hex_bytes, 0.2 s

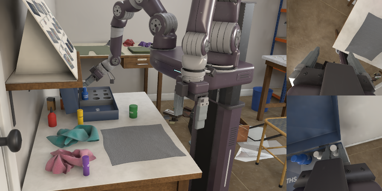R -316 495 1498, -75 65 -10, -13 0 99, 27. L 149 352 772, 0 100 0, -49 0 87, 94. Base. Camera 574, 1 35 94, 100 -3 0

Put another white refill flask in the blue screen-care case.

7C880283B800800800C1F800800800800800800000800800800
